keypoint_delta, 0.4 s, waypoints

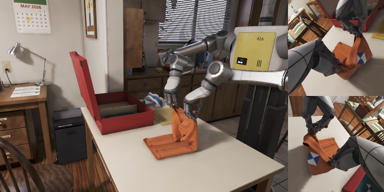R 172 343 944, 15 98 8, -55 15 -82, 0, tips 18 45 134, 26 52 135, 6 57 136, -11 52 131. L 239 347 816, 15 99 8, 99 -15 -4, 0, tips 17 -41 135, 26 -55 136, 6 -55 134, -11 -51 131. Base. Camera 522, 1 30 95, 100 -3 0

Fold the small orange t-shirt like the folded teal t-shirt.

R451508475510497504510499504t502521491i497489496m500491496r500500500 L452508474512497507512499507t504467484i494520491m500506497r500500501 B500500500
